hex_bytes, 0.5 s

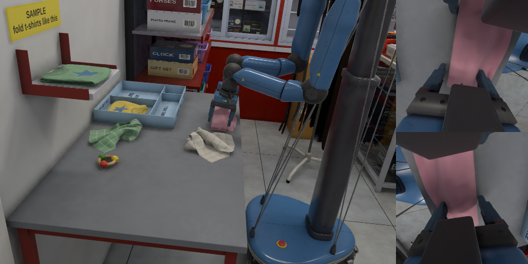R 154 599 1498, -15 99 -7, -99 -14 9, 76. L 134 600 1377, -13 99 10, 99 14 -8, 76. Base. Camera 1443, 3 43 90, 100 -7 0

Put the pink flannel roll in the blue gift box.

7F58038198008008003117FD806816800800800308800800800
